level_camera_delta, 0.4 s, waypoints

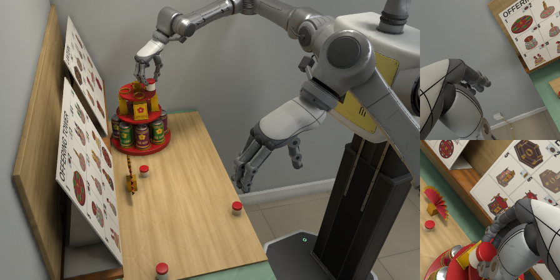R -202 634 1252, 0 100 0, -80 0 -60, 26, tips 15 28 134, 26 70 135, 7 70 135, -11 47 60. L 123 433 515, 0 100 0, 90 0 43, 104, tips 9 10 133, 25 -112 135, 7 -113 135, -11 -113 131. Base. Camera 948, 2 59 81, 100 -4 0

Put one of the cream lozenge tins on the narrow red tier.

R457510496500503501486t501519495i499492497m499490496r500500500 L500500501500500500500 B500500500
